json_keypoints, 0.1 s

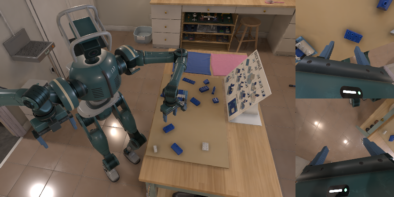R 340 -340 378, 0 0 -100, 0 100 0, 110. L 418 203 87, -1 1 -100, -7 -100 -1, 64. Base. Camera 913 -364 1008, -54 45 -71, 68 74 -5
{"right": {"points": [339.5, -340.0, 497.8, 339.5, -405.2, 377.9, 339.5, -275.2, 377.7]}, "left": {"points": [418.9, 202.3, 206.7, 415.0, 161.0, 86.4, 420.7, 245.1, 86.9]}, "base": [0.0, 0.0, 0.000]}

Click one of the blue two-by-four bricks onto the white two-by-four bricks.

{"right": {"points": [339.3, -340.1, 497.8, 339.3, -405.1, 377.9, 339.4, -275.1, 377.8]}, "left": {"points": [434.3, 175.7, 191.8, 426.0, 128.8, 71.2, 442.8, 225.2, 72.3]}, "base": [-0.1, 0.0, 0.000]}
